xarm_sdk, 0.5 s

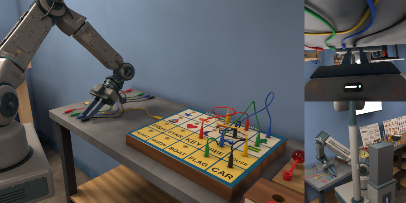R 353 136 847, -79 -22 -57, 27 -96 -1, 24. Base. Camera 96 -759 1222, 48 81 -34, 86 -51 0
arm.set_servo_cartesian([352.9, 136.0, 846.8, -179.3, 55.4, 16.5])
arm.set_gripper_position(182)
base.move(0.0, 0.0, 0.0)

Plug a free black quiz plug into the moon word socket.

arm.set_servo_cartesian([350.5, 135.9, 833.0, -178.9, 55.3, 14.7])
